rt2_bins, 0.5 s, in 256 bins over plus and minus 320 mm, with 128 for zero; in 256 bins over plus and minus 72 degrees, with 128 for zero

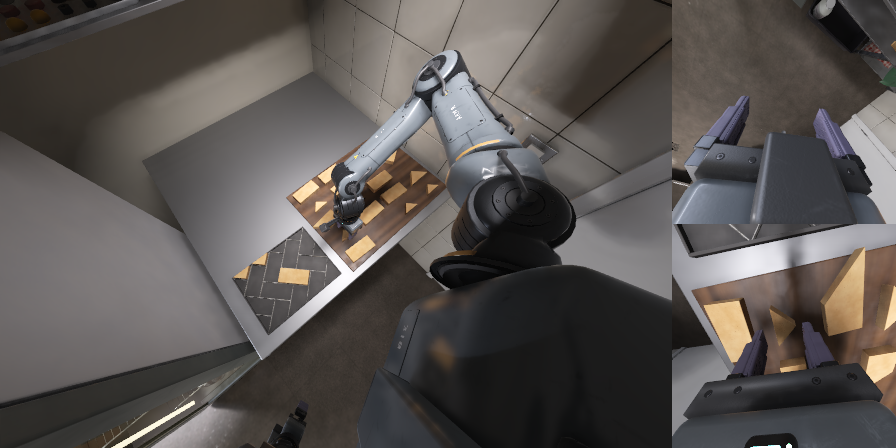R 282 -344 67, 0 0 -100, 92 -40 0, 51. L 170 250 37, 0 0 -100, 0 -100 0, 94. Base. Head -64 67. Camera 185 -52 842, 17 -35 -92, -90 -43 0

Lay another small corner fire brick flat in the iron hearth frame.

0 129 128 122 128 128 128 118 128 128 128 128 128 128 0 128 128 128 128 128
